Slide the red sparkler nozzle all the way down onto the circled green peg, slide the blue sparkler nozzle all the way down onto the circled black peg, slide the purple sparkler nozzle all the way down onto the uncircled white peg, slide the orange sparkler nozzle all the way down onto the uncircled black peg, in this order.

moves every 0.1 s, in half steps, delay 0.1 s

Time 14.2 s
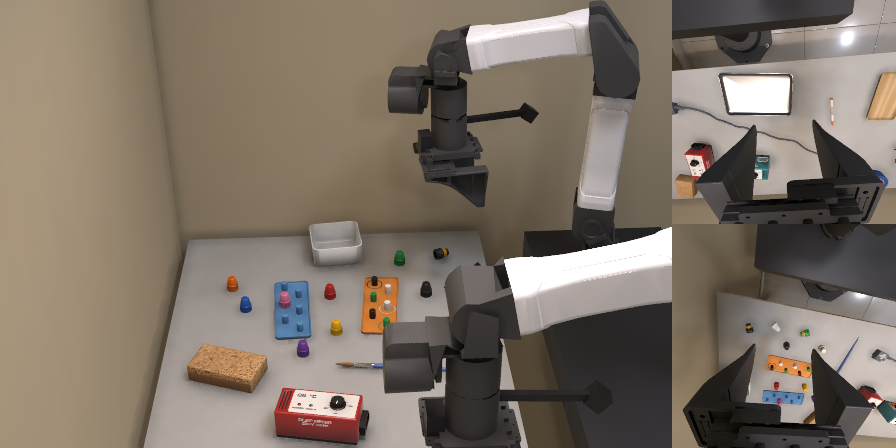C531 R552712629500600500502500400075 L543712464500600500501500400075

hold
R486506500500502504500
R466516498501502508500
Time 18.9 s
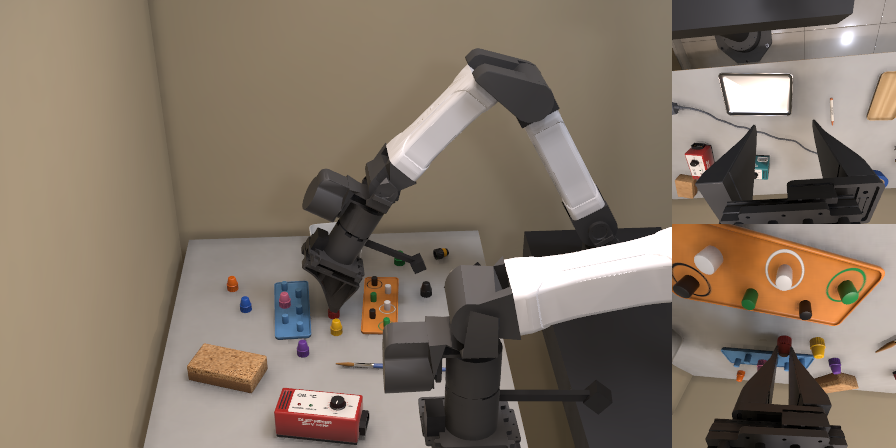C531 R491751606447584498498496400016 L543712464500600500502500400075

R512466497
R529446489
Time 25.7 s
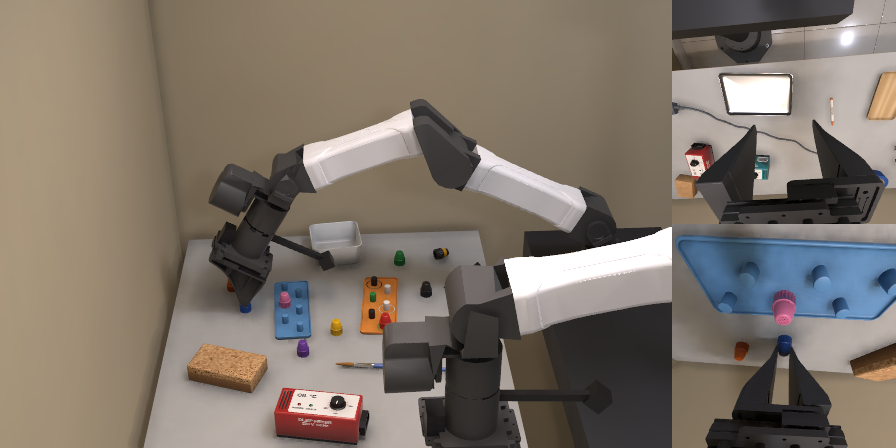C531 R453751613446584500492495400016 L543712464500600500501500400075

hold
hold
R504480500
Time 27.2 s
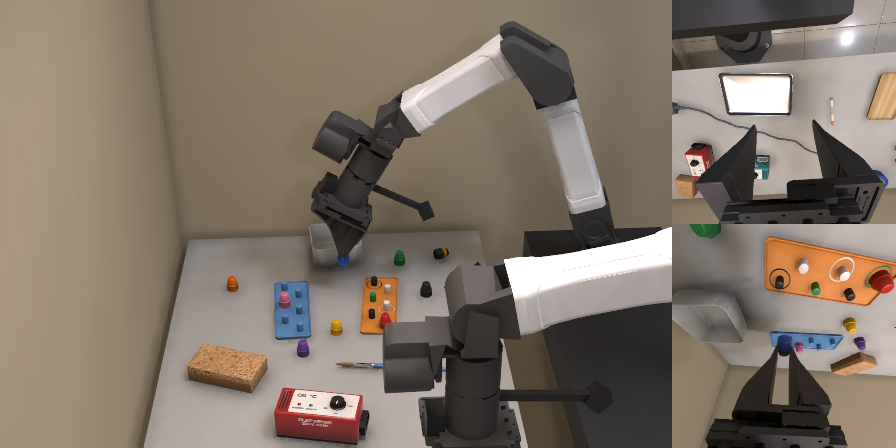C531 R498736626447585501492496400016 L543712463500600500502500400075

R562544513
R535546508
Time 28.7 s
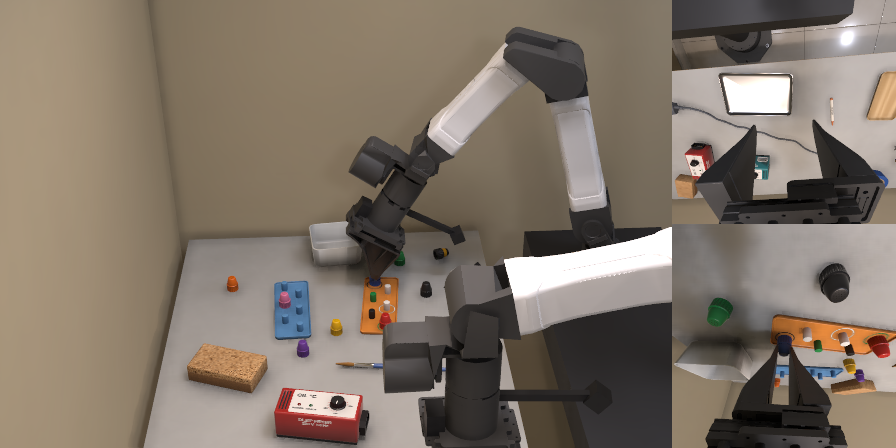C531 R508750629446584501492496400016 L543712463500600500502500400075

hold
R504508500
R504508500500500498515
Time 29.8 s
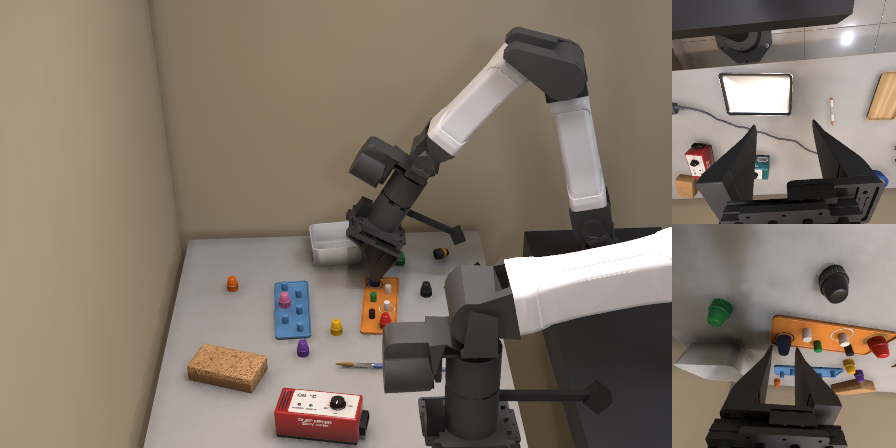C531 R509749628447585500492496400031 L543712463500600500502500400075

R458440430500488500503
R443458408500486502500
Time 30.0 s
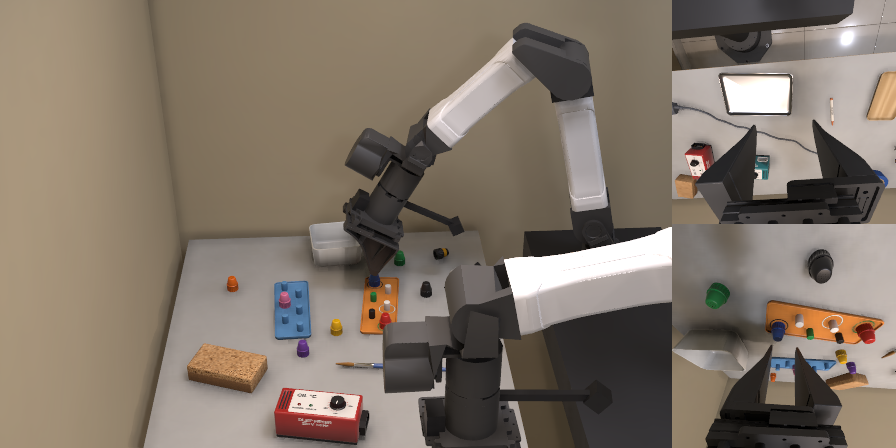C531 R506743624448585499495495400031 L543712464500600500501500400075

R442482400500486502505
R444498398500486500500
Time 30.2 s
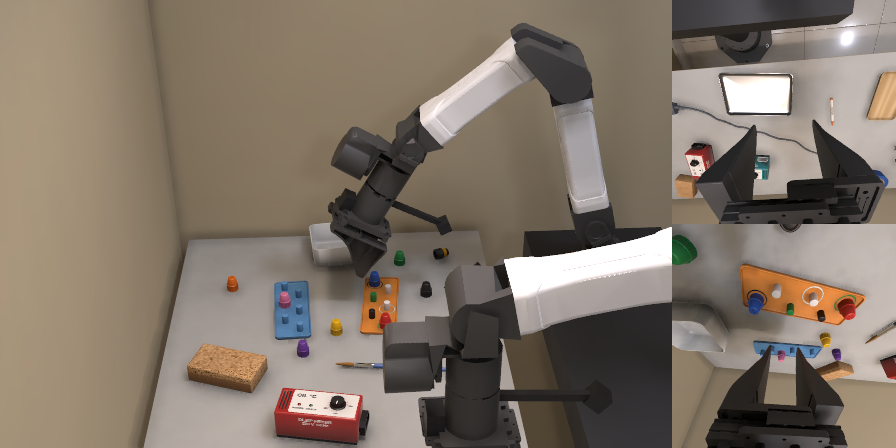C531 R500739615446584496500495400037 L543712464500600500501500400075

R446502396500484498500
R444502396500484498500
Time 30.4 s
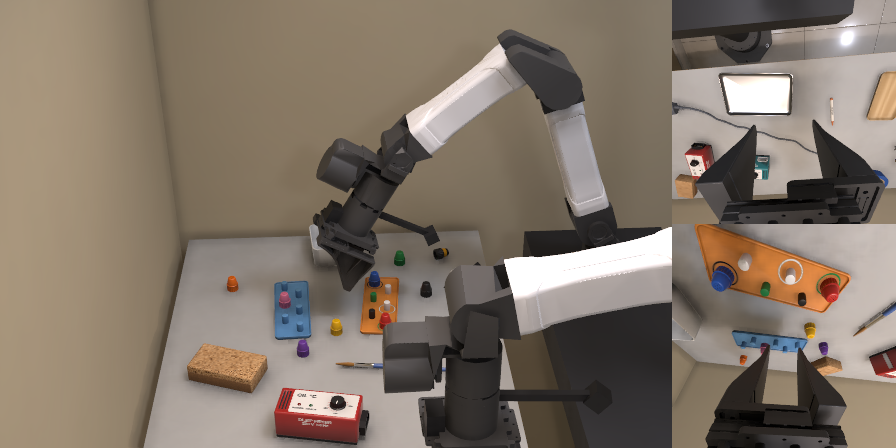C531 R495739605446584493505495400037 L543712463500600500502500400075

R444506398502486498505
R451514411502488498500
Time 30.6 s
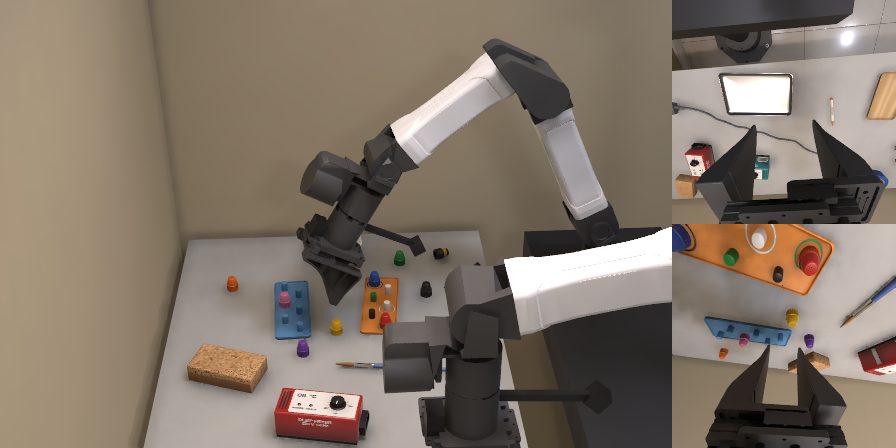C531 R489739594447584490510495401042 L543712463500600500502500400075

R462522430500490498500
R477530454500492498500
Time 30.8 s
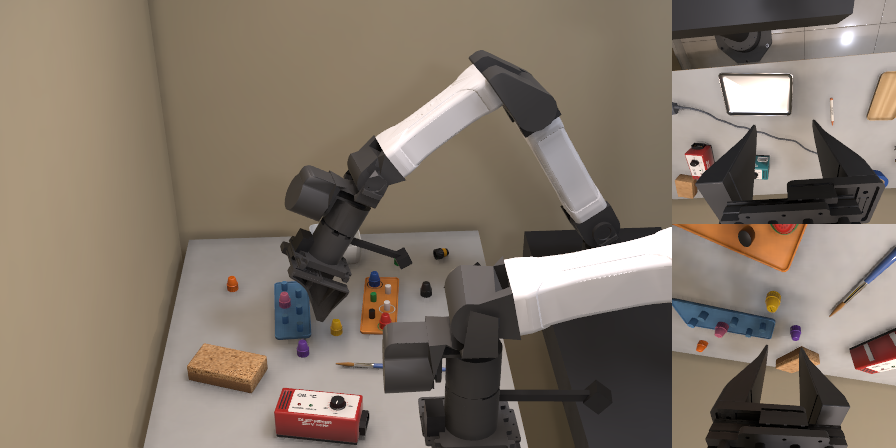C531 R484740586447584489514496401042 L543712464500600500501500400075

R489530477
R497522490
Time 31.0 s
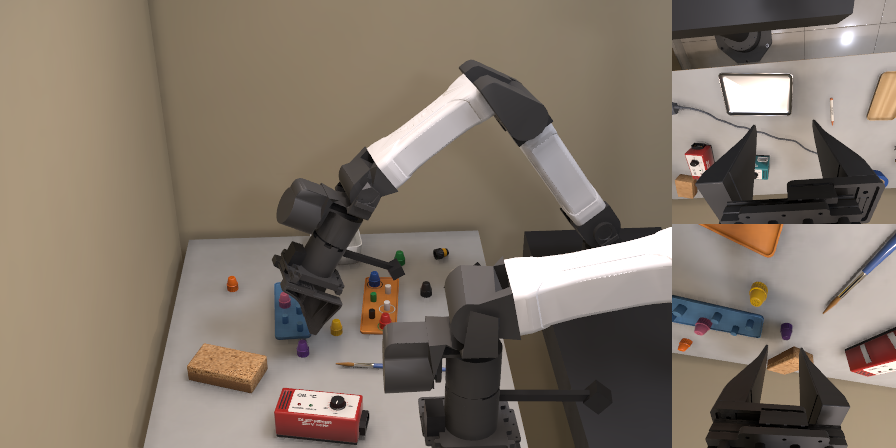C531 R482743582448584487516495401042 L543712463500600500502500400075

R498510496500500500503
R498502498500500500500
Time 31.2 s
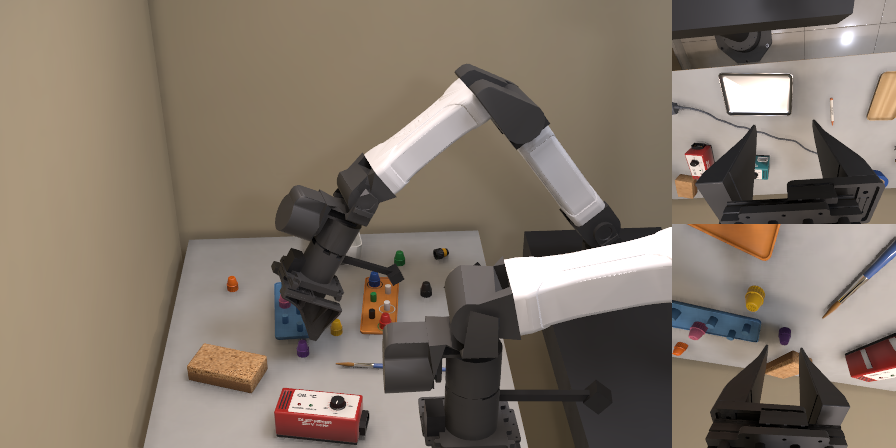C531 R482745582448585487517496401045 L543712464500600500501500400075

hold
hold
hold
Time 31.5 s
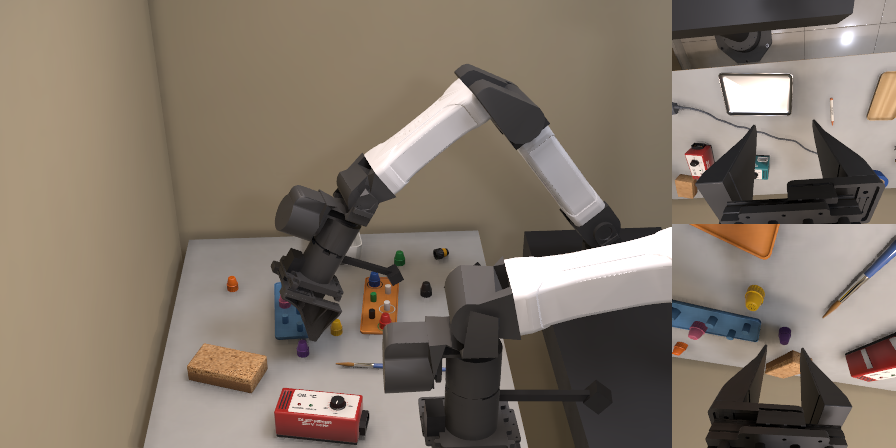C531 R482744582448584487517495401045 L543712464500600500501500400075

R491520495
R483534494
R481538494
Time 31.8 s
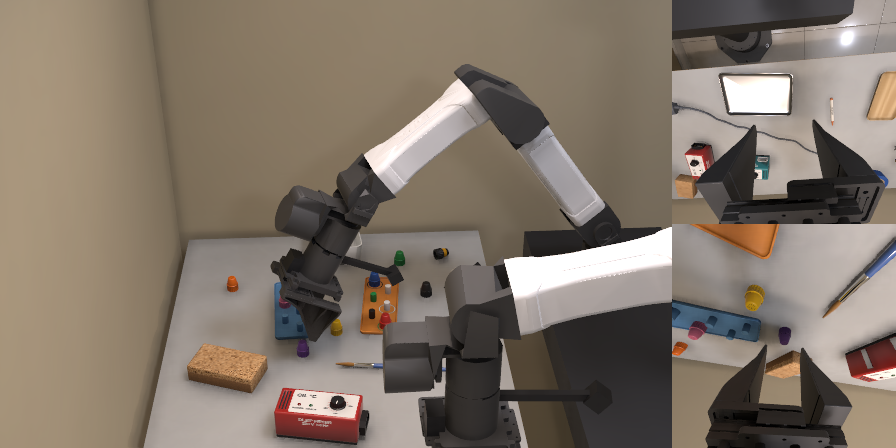C531 R482745581448584487517495401045 L543712463500600500502500400075

R485528496
R490516497
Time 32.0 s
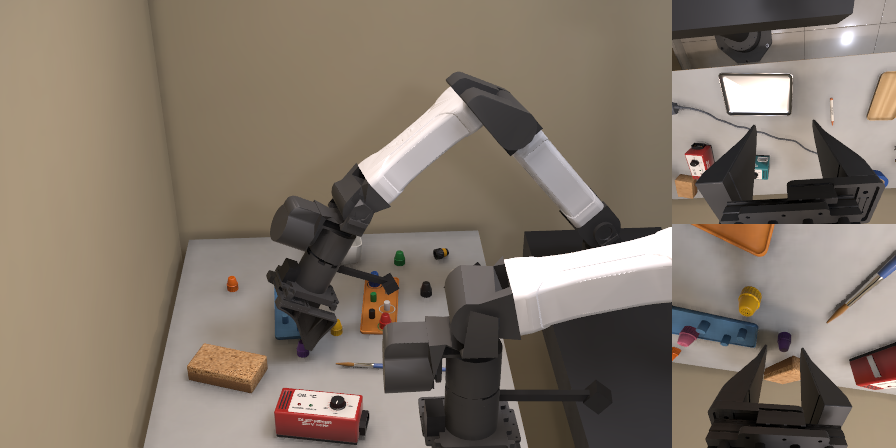C531 R480749581448585487517495401045 L543712464500600500501500400075

hold
hold
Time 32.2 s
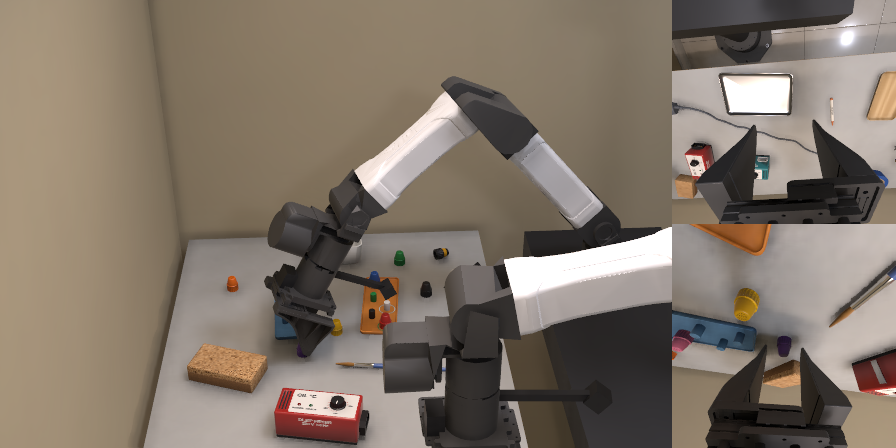C531 R479751581448585487517495401045 L543712463500600500502500400075

R496502498498500500460
R496502498500500500460
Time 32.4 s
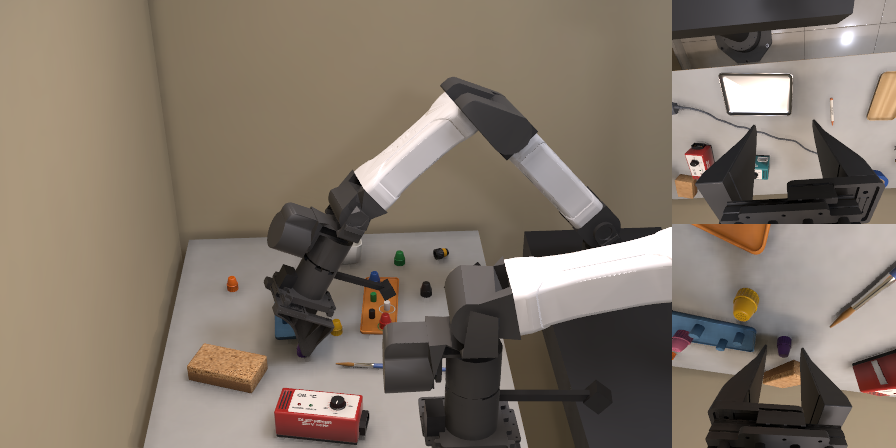C531 R479751581448585487516495401045 L543712463500600500502500400075

R498502496500498500460
R498502502500500500477
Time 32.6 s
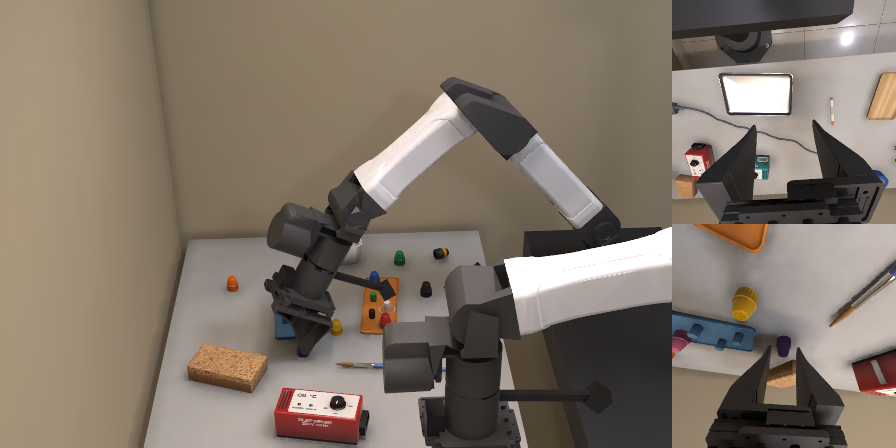C531 R479751580448585487517495402023 L543712464500600500501500400075

hold
hold
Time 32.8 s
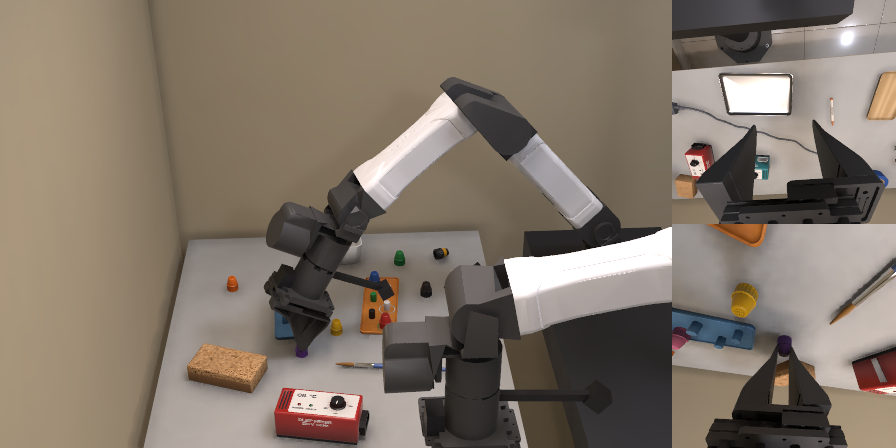C531 R478751581448584487517495402016 L543712464500600500501500400075

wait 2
R504480502
R507454505
R516428520
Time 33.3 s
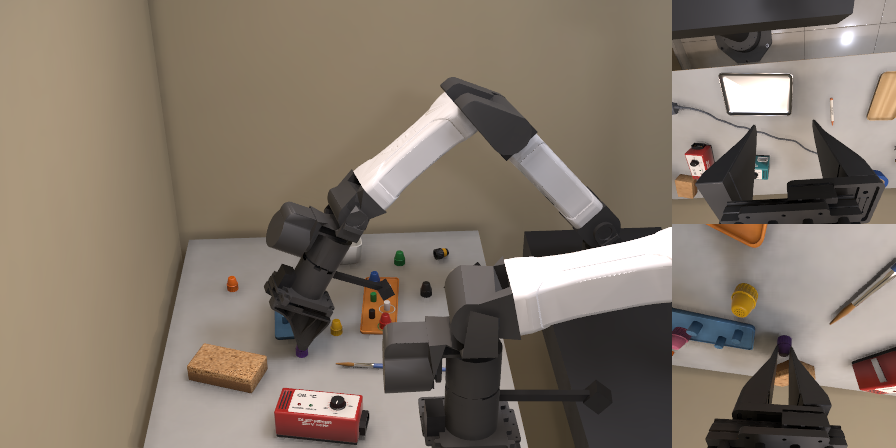C531 R479750581448585487517495402016 L543712463500600500502500400075

R528416537
R547432559500500502500
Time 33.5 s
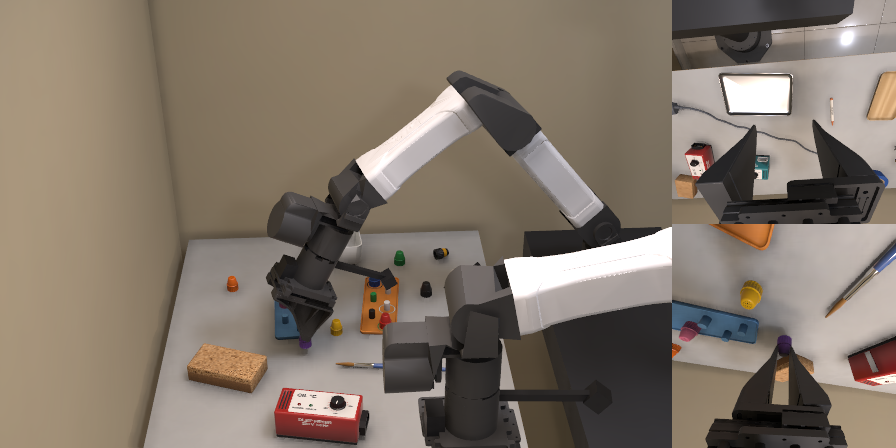C531 R480744582450585487517495402016 L543712464500600500502500400075

R563460577
R576488586502500498500
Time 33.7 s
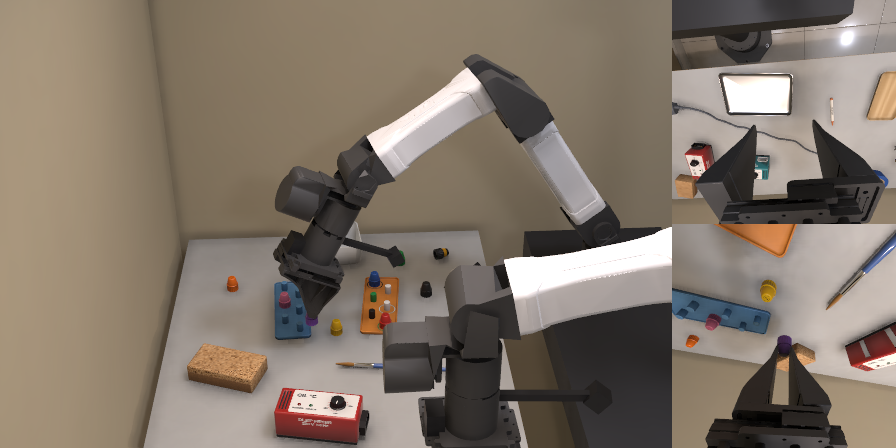C531 R484737587448585487517495402016 L543712463500600500502500400075

R574500584
R576500584
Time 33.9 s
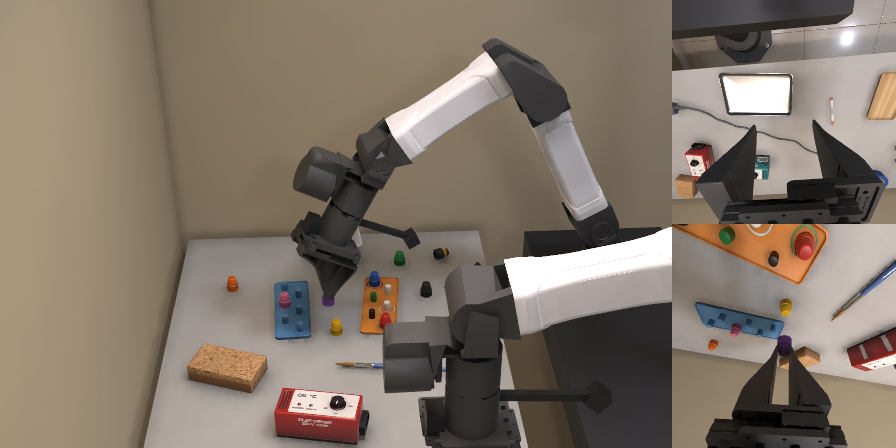C531 R491735596449585488516496401016 L543712464500600500501500400075

R574498582500500500500
R574504582
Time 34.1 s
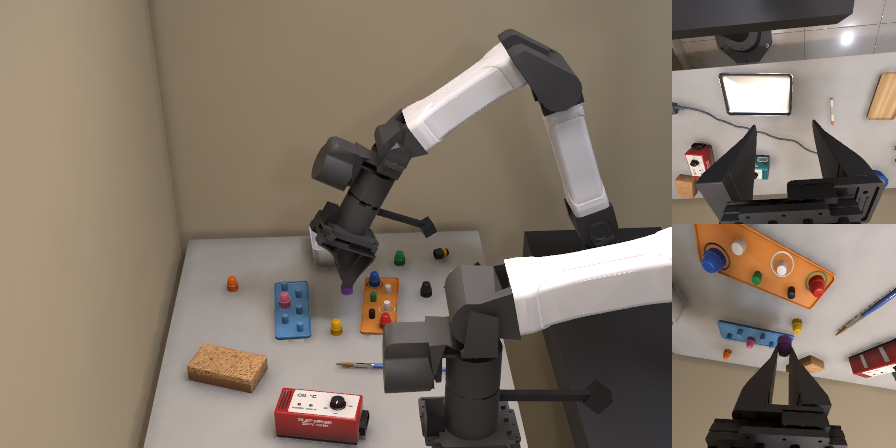C531 R498736605450586488516496401016 L543712464500600500501500400075

R567514577
R555530560502498500500
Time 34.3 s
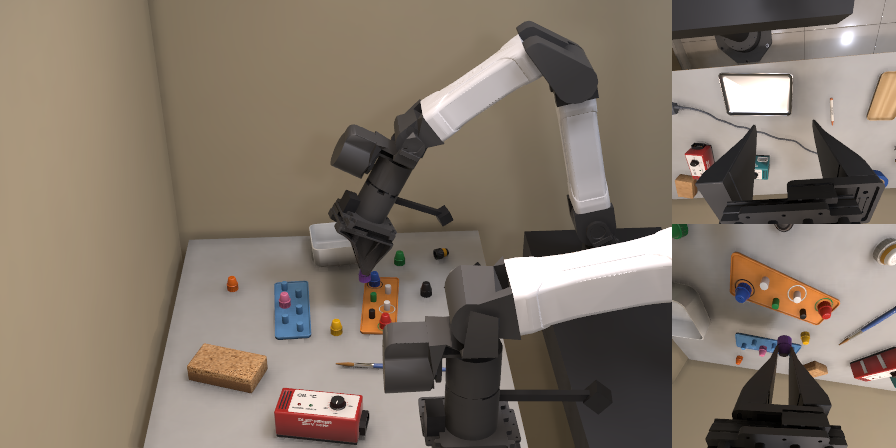C531 R506736613450586489516496401016 L543712463500600500502500400075

R539542542
R521542522500500500500
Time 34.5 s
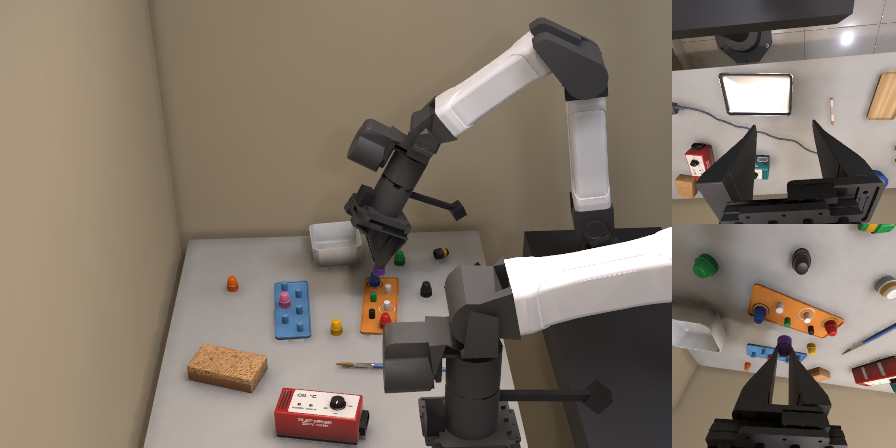C531 R511739619450586489517497401016 L543712463500600500502500400075

R507534509
R500520502
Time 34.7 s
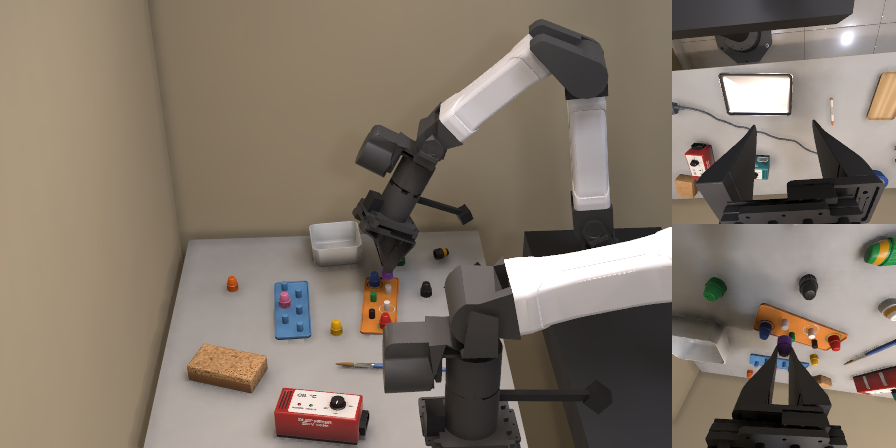C531 R514743622451586489517497401016 L543712464500600500501500400075

hold
R502506502
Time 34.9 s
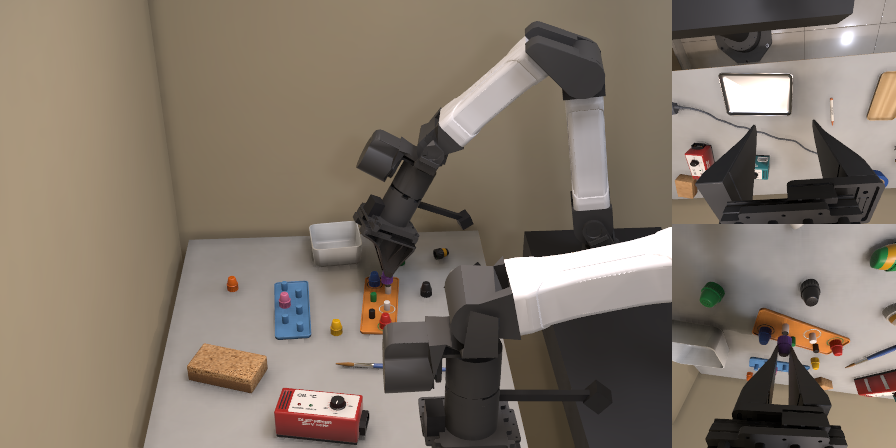C531 R514745622450586489517497401016 L543712463500600500502500400075

hold
hold
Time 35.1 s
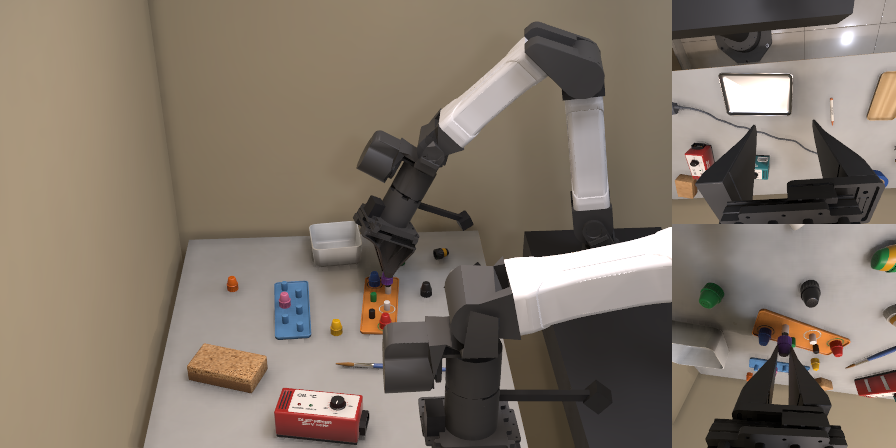C531 R514745623450586489517497401016 L543712463500600500502500400075

R504506500
R504510502
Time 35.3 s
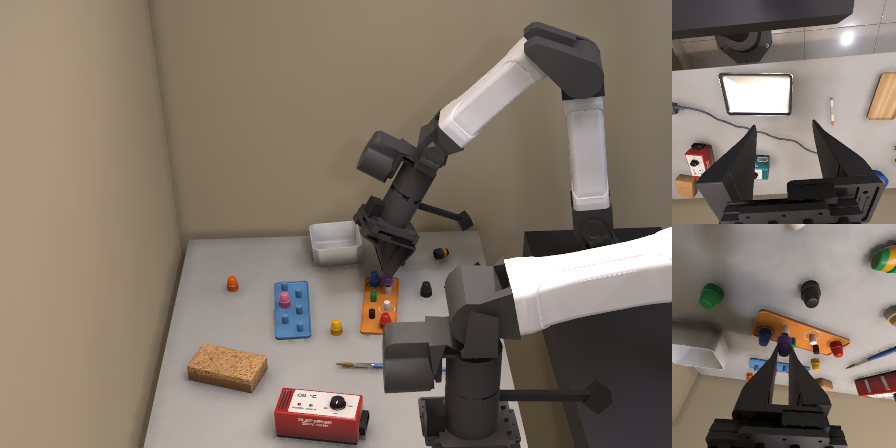C531 R514745623450586489517497401016 L543712464500600500501500400075

R504516502
R500520500
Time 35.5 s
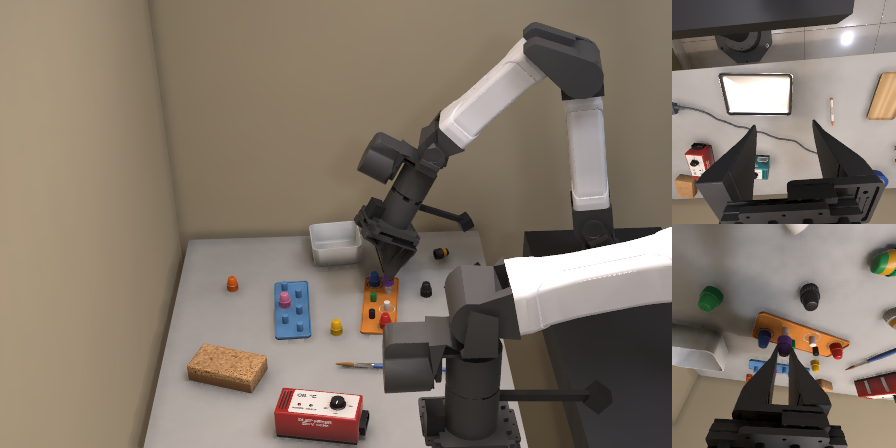C531 R514746623450586489517497401016 L543712464500600500501500400075

R502526500
R502528502
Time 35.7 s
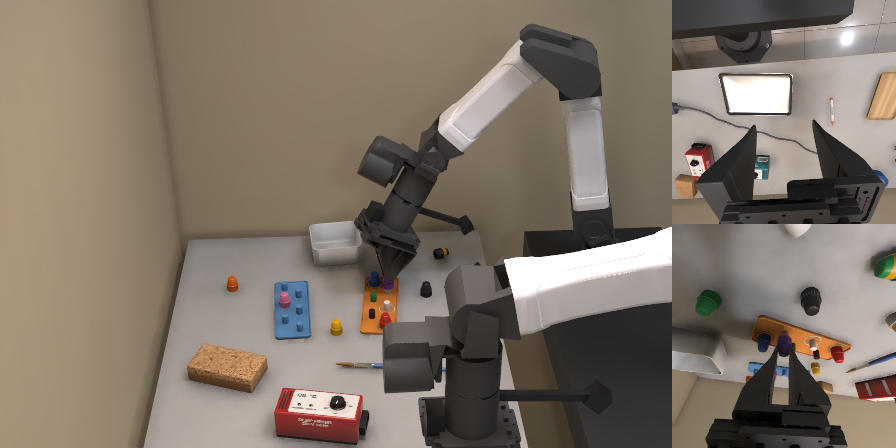C531 R514748623450586489517497401016 L543712464500600500501500400075

R504522500
hold
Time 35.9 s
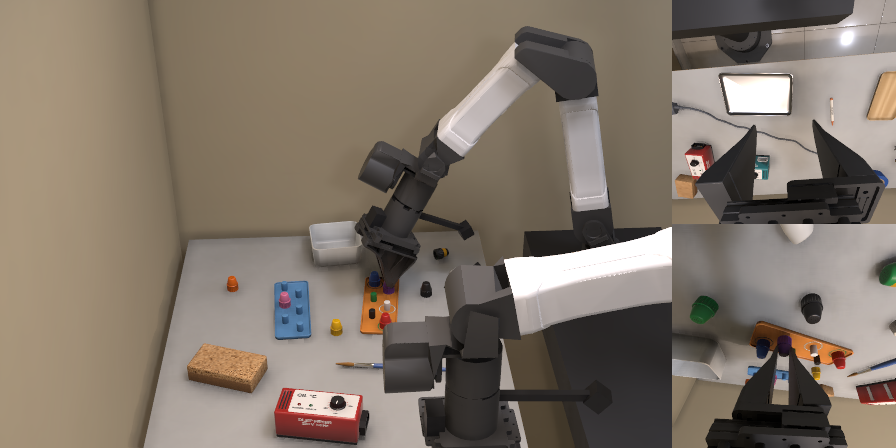C531 R514751623450586489517497401016 L543712463500600500502500400075

hold
hold
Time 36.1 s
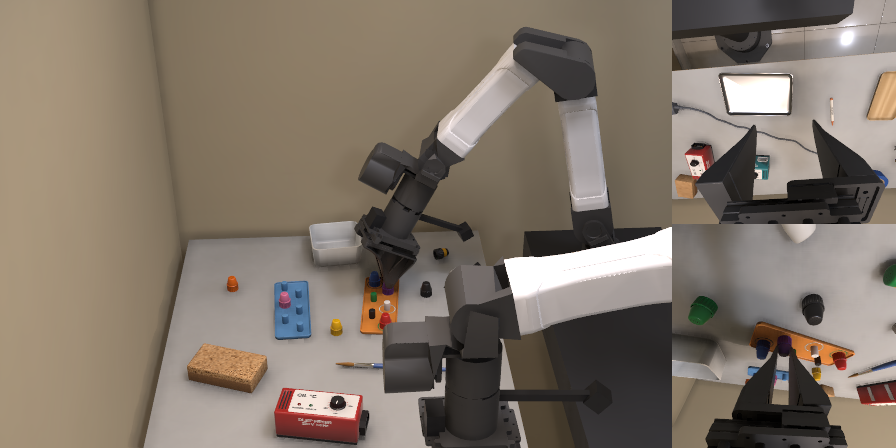C531 R514751623449586489517497401016 L543712464500600500502500400075

R504508500500500498516
hold
hold
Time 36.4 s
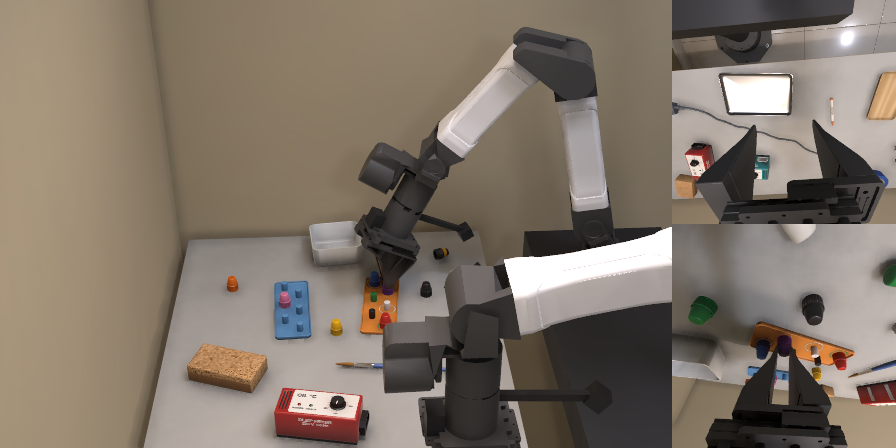C531 R514751623449585489517497401020 L543712464500600500501500400075

hold
hold
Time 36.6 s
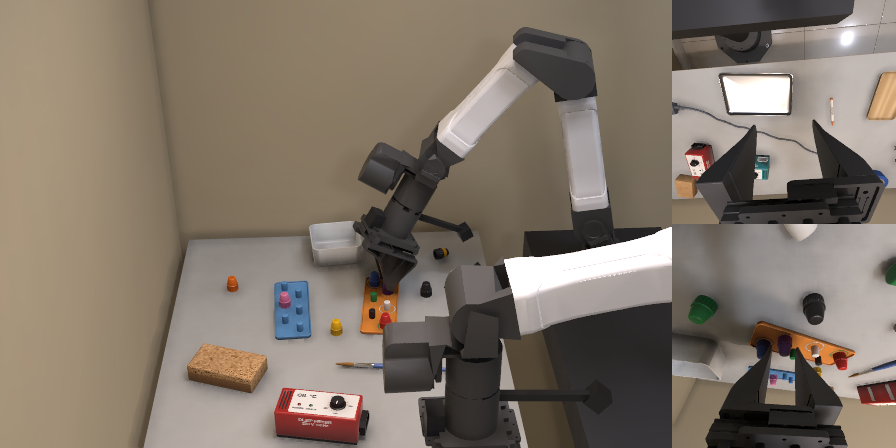C531 R514751623449585489517497401032 L543712464500600500501500400075

hold
R504482500500502498500
R496458500498506500500
R462440506498510504500
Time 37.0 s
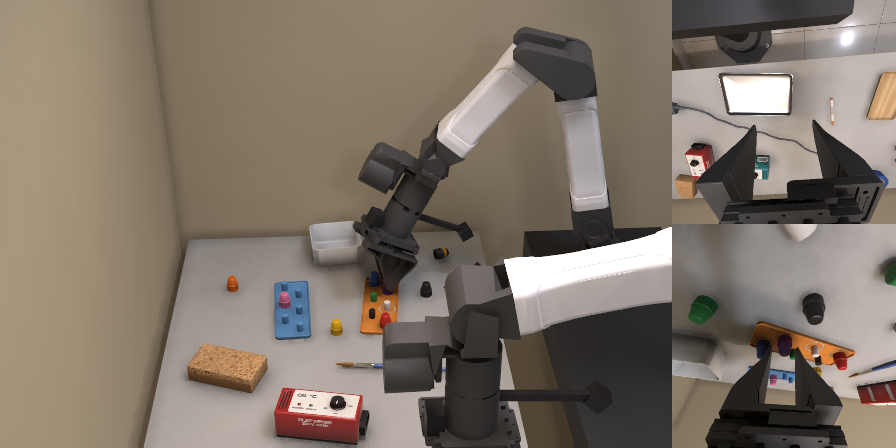C531 R514750622450586489517497401032 L543712464500600500501500400075

R422440507499514508503
R392454511499518510500
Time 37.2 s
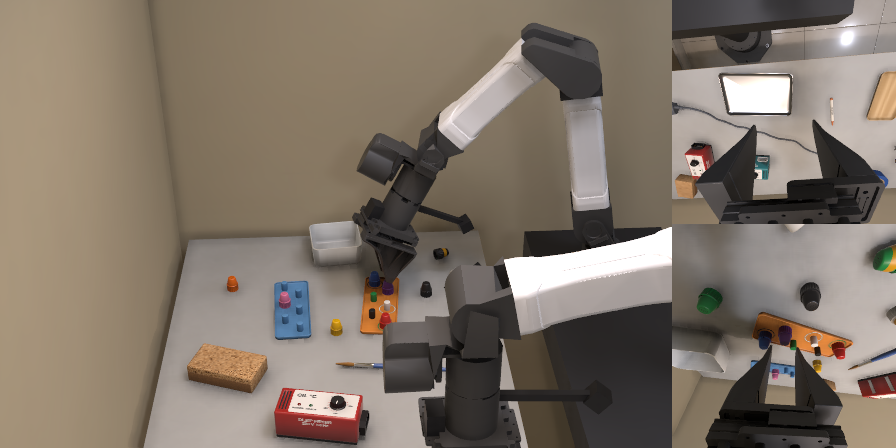C531 R512745623449586490514496401032 L543712463500600500502500400075

R384476510499518508500
R386494507499516506500
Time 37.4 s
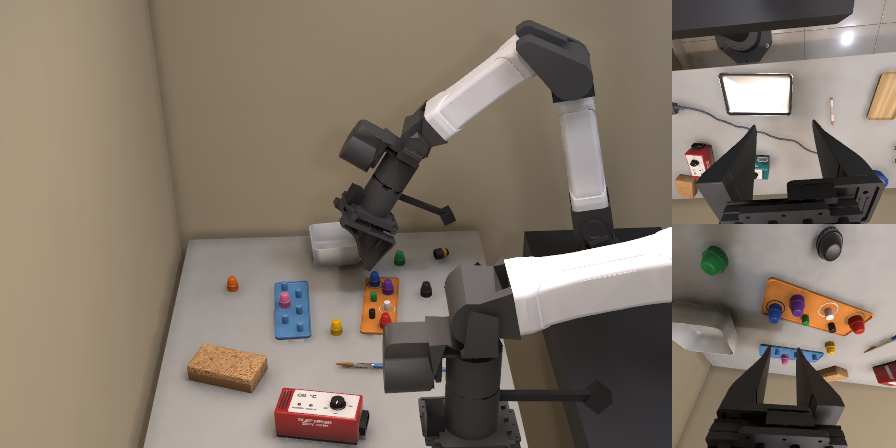C531 R502739624445583493508497400035 L543712464500600500501500400075

R388500507499516506504
R388502509499516506500
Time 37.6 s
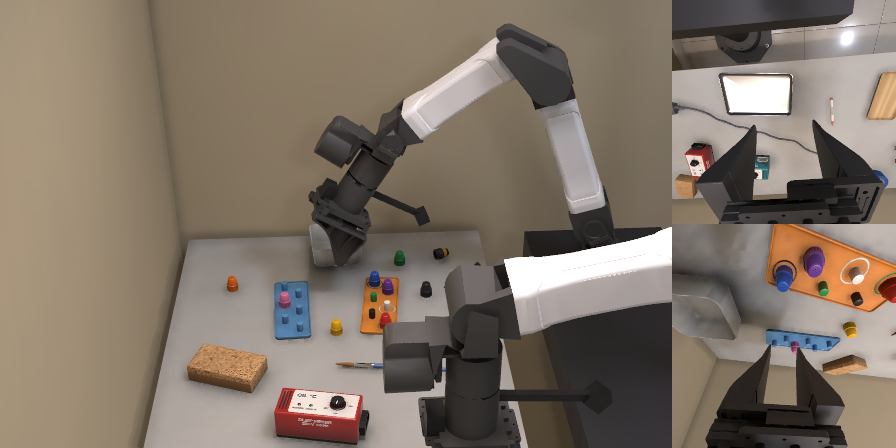C531 R490738625442582496502496400035 L543712463500600500502500400075

R387502513499516506500
R385504515499516506500
